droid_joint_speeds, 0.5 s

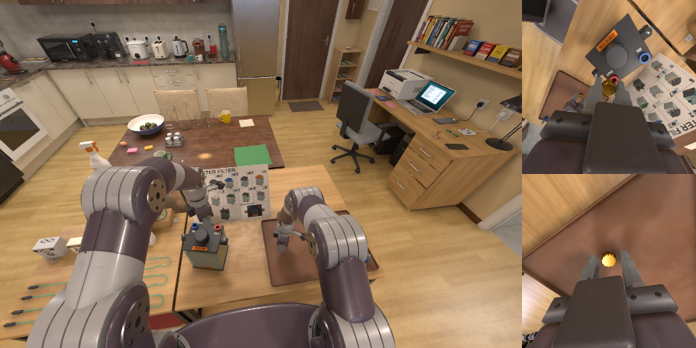R joints -2 55 48 59 -1 18 -68, 459 -179 785, 0 0 -100, 94 -34 0, 42. L joints -8 15 37 85 0 44 123, 454 133 1058, -1 0 -100, 91 42 -1, 26. Torso joints 809. Base. Camera 25 -12 1689, 71 -10 -69, -14 -99 0

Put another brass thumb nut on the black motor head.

[0.00, 0.05, -0.01, -0.03, 0.00, 0.00, 0.00, 0.55, 0.00, 0.00, 0.00, 0.00, 0.00, 0.00, 0.00, 1.00, 0.000, 0.000, 0.000, 0.000]
